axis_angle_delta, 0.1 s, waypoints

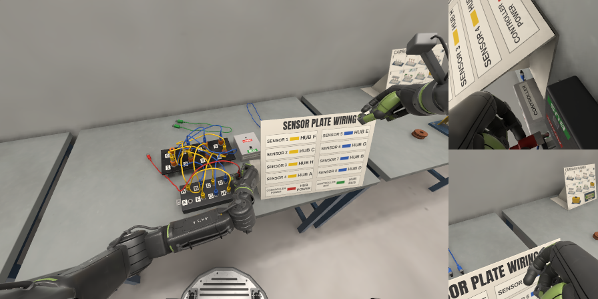R 467 -357 341, 30 36 -88, 77 -64 0, 11, tips 18 29 107, 17 66 108, 7 44 74, -10 40 66, -21 39 59. L 479 -54 70, 79 46 -41, -50 87 1, 2, tips 18 -34 107, 18 -57 108, 7 -45 63, -10 -43 56, -22 -42 51. Base. Head 0 48. Camera 101 -3 619, 67 0 -74, 0 -100 0

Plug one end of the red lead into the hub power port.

right position: -0.1 0.0 0.0; rotation: -0.68 -0.12 0.72 0.3; gripper: 1.2; thumb: -0.1 -0.1 0.0; index: 0.0 0.1 0.0; middle: 0.0 0.0 0.0; ring: 0.0 0.0 -0.1; little: -0.1 0.1 0.0
left position: 0.0 0.2 -0.4; rotation: -0.07 1.00 -0.04 0.5; gripper: 0.0; thumb: 0.1 -0.7 -0.3; index: 0.1 0.7 -0.4; middle: 0.0 0.0 0.0; ring: 0.0 0.1 0.1; little: 0.0 0.0 0.1
base: 0.0 0.0 0.0
head: -0.8 -0.7
